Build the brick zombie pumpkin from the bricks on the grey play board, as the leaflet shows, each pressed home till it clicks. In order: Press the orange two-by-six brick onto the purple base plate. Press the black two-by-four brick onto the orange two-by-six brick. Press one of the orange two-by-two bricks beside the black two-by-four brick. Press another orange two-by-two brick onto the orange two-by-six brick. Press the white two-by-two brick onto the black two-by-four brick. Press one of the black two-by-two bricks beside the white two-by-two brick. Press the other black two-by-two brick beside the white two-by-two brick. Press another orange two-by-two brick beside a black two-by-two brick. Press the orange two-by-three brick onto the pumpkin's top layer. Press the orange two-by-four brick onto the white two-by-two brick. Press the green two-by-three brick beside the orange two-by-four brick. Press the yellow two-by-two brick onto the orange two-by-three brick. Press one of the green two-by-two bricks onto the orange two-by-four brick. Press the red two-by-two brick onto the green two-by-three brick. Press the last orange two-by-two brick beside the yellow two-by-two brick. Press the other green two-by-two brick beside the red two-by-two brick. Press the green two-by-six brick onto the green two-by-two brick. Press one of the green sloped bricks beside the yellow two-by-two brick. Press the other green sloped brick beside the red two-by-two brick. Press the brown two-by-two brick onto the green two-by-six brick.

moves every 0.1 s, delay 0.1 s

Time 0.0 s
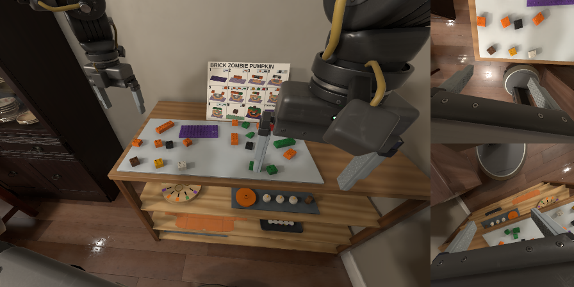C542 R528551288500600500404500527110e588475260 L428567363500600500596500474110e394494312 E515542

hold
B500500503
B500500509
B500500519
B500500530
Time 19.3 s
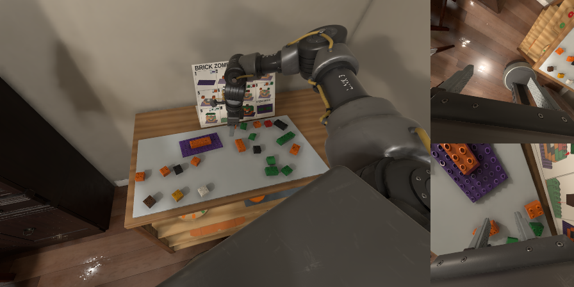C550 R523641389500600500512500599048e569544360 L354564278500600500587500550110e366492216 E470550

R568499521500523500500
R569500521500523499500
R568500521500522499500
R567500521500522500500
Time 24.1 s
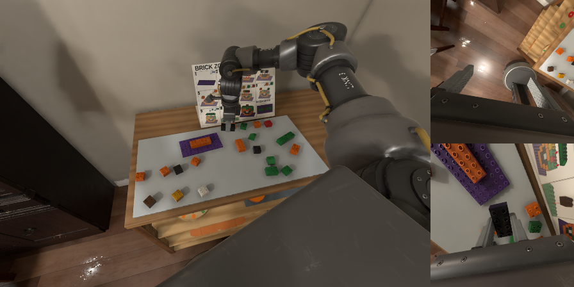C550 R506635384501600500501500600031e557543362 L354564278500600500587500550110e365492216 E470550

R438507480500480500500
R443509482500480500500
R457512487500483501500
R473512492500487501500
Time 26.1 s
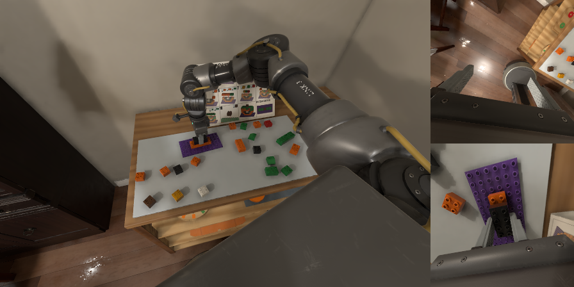C550 R480645377500600501469500595031e533549361 L354564278500600500587500550110e365492217 E470550

R501513500
R501514500
R501511500e499503501
R501508500e499499501
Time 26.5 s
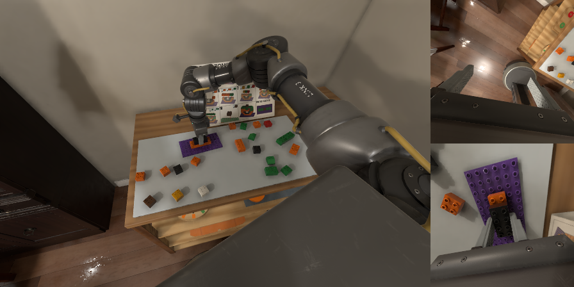C550 R480646377500600501469500595031e532550362 L354564278500600500587500550110e365492217 E470550

R501505500
R500503500
R500502500
R500501500
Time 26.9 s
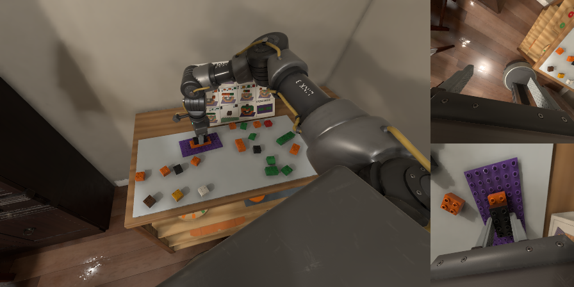C550 R480645377500600500469500595031e532548361 L354564278500600500587500550110e365491217 E470550

hold
hold
R500501500500500500517
hold
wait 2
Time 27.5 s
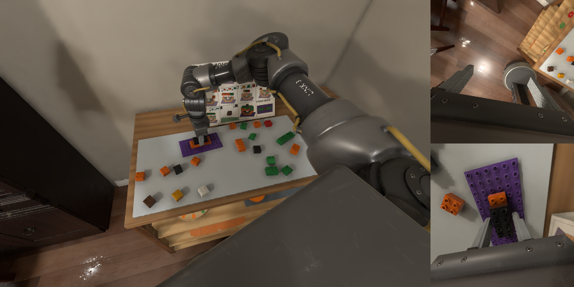C550 R480645377500600500468500595048e532548361 L354564278500600500587500550110e366491216 E470550

R501496500
R501488500
R500474496500497500500
R498458489500491500500
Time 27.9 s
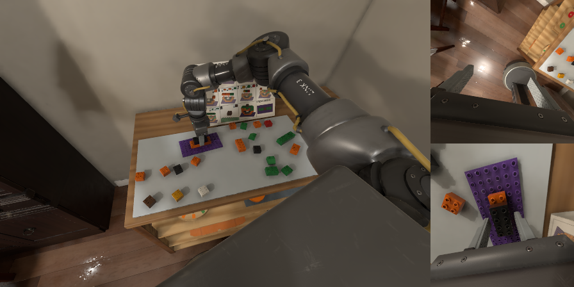C550 R480641376500600501468500595048e533545361 L354564277500600500587500550110e366491216 E470550

R496461474499481500500
R494483455500471500500
R493510444500463499500
R493527448500460499500
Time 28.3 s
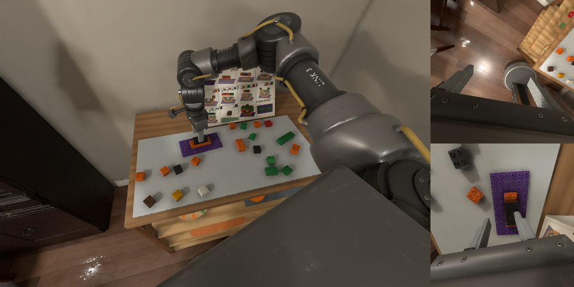C550 R478633362500600501437499578048e533539360 L354564278500600500587500550110e365492217 E470550

R494531462499465500500
R497527478499475500500
R499516491499487500500
R500507497500494500500
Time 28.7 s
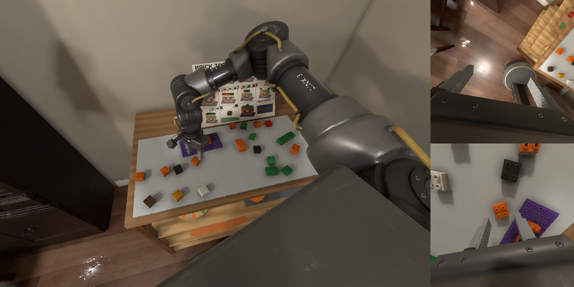C550 R477643351500600500414500550048e529544360 L354564278500600500587500550110e366491216 E470550

hold
R500500500
hold
hold
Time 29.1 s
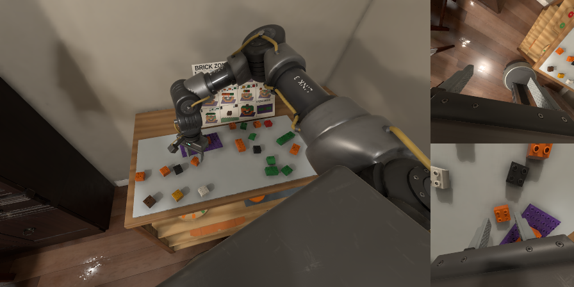C550 R477644351500600501413500549048e529544360 L354564278500600500587500550110e366491216 E470550

hold
R500509500
R500518500
R500521500
R500517501
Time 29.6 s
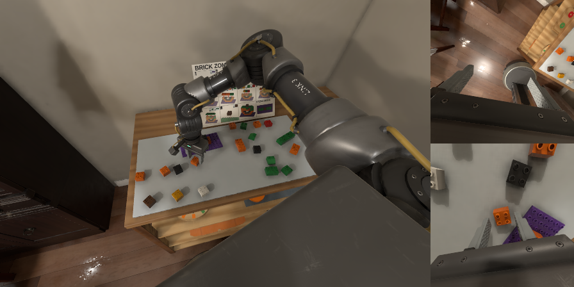C550 R477649351500600500413500549048e528548360 L354564278500600500587500550110e366491217 E470550

R499510500
hold
hold
hold
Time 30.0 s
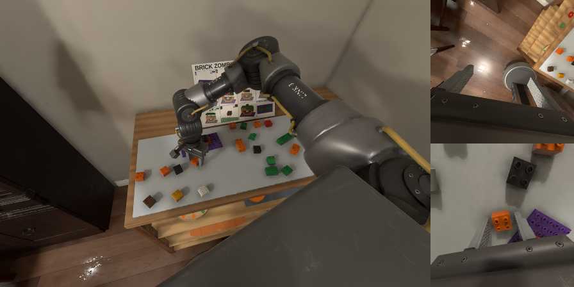C550 R476651351500600500413500549048e527550360 L354564278500600500587500550110e366491216 E470550

hold
R501500500500500500460
R501500500500500500460
R500500500500500500460
R500499500500500500460
R500500500500500500469
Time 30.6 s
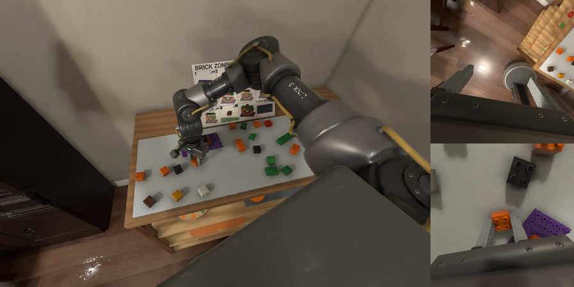C550 R476651351500600500413500549031e527550360 L354564278500600500587500550110e365491217 E470550

hold
R500497500
R500491500
R497482506500503500500
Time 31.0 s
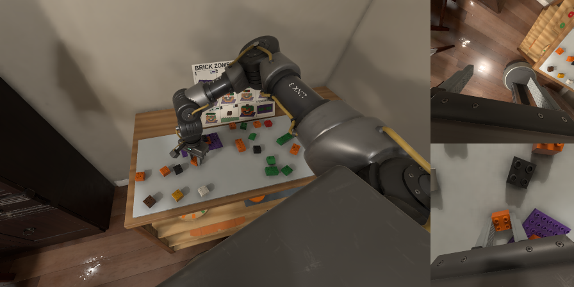C550 R476650351500600501413500549031e528549360 L354564278500600500587500550110e366491216 E470550

R493473516499509500500
R489468528499519500500
R487469536500530500500
R485476540500537500500
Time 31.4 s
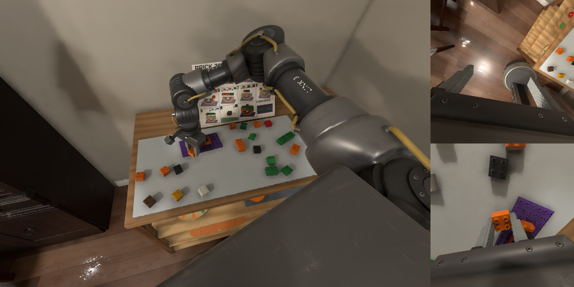C550 R473639360500600500426500568031e528543359 L354564278500600500587500550110e365491217 E470550

R485486539500539500500
R488497530500534500500
R494506517501524500500
R498509506501514500500
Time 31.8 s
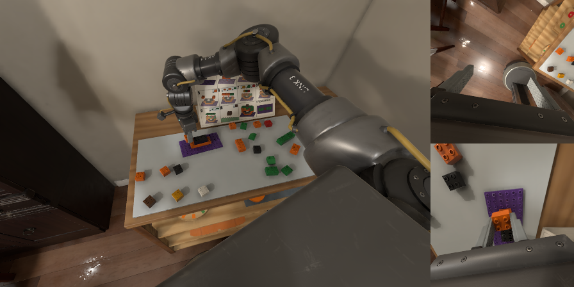C550 R468637372500600500465500594031e523545358 L354564278500600500587500550110e366491216 E470550

R500506501
hold
hold
hold
R500505500
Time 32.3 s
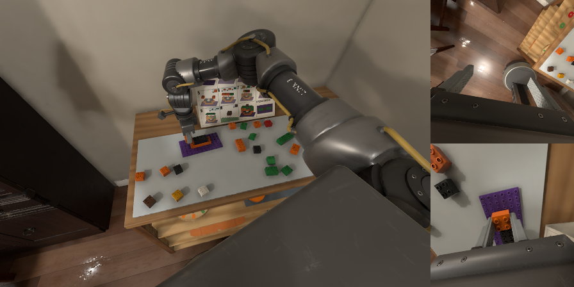C550 R468638373500600500468500595031e523546358 L354564278500600500587500550110e366491217 E470550

R501510500
R502513500
R502512501
R502510501
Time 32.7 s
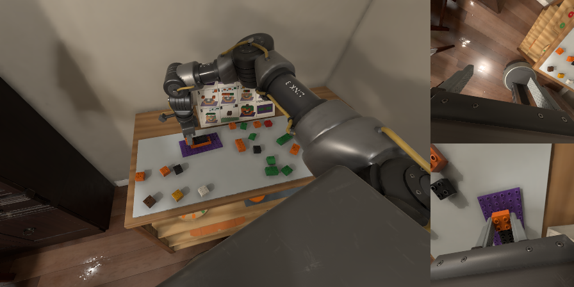C550 R469643373500600500468500595031e523549358 L354564278500600500587500550110e365491216 E470550

R501508500
R500507500
R500508500
R500507500
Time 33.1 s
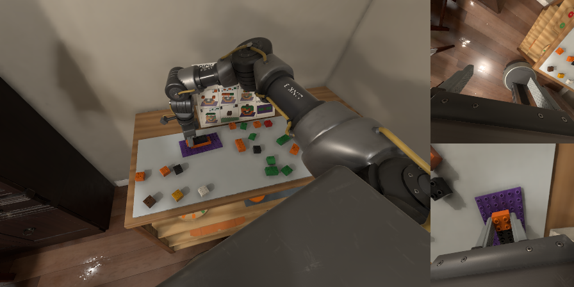C550 R469645373500600500468500595031e522551358 L354564278500600500587500550110e365492217 E470550

hold
R500502500
R500501500
hold
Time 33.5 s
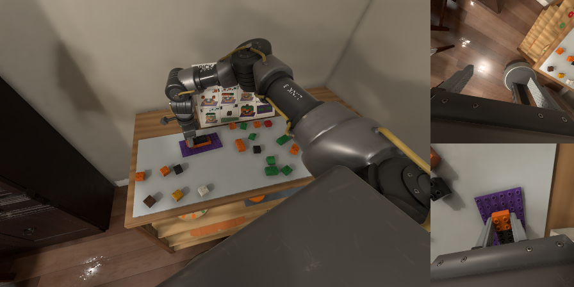C550 R469645373500600500468500595031e522551358 L354564278500600500587500550110e365492217 E470550

hold
hold
R500500500500500500517
hold
hold
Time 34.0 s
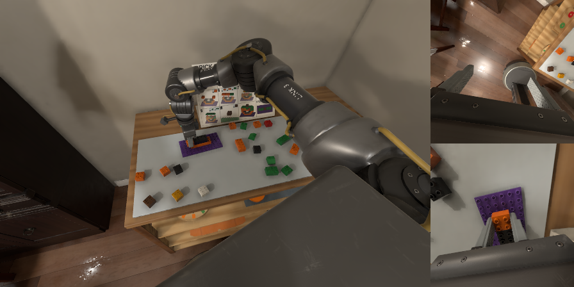C550 R469645373500600500468500595042e522551358 L354564278500600500587500550110e365491217 E470550

hold
R500500500
hold
R500496500
R500488500
